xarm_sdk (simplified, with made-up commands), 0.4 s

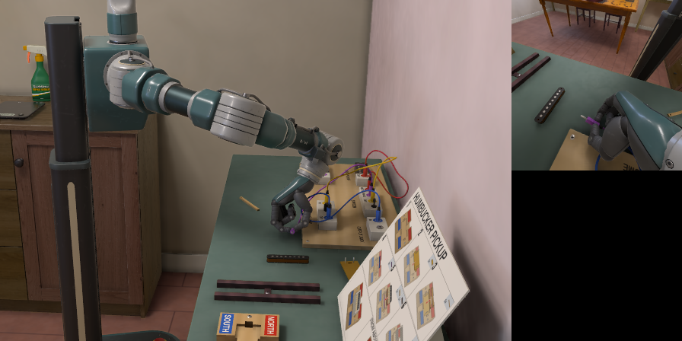R 413 -360 15, 4 -49 -87, -96 23 -18, 0, tips 19 35 107, 19 53 109, 7 45 63, -10 43 56, -22 42 51. Base. Camera 0 -1804 713, 20 92 -34, 98 -21 2
arm.set_servo_cartesian([413.3, -360.3, 15.2, -168.5, -27.2, -109.0])
arm.set_gripper_position(0)
arm.move_thumb(19.1, 34.9, 107.1)
arm.move_index(18.7, 53.5, 109.2)
arm.move_middle(6.7, 44.9, 62.5)
arm.move_ring(-10.0, 42.8, 55.8)
arm.move_little(-22.1, 41.9, 50.7)
base.move(0.0, 0.0, 0.0)

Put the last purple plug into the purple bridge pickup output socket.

arm.set_servo_cartesian([413.3, -360.2, 24.1, -168.6, -27.3, -109.0])
arm.move_thumb(18.9, 48.8, 100.0)
arm.move_index(21.7, 40.5, 100.1)
arm.move_middle(6.7, 45.3, 61.5)
arm.move_ring(-10.1, 43.3, 54.7)
arm.move_little(-21.9, 42.3, 50.1)
base.move(0.0, 0.1, 0.0)
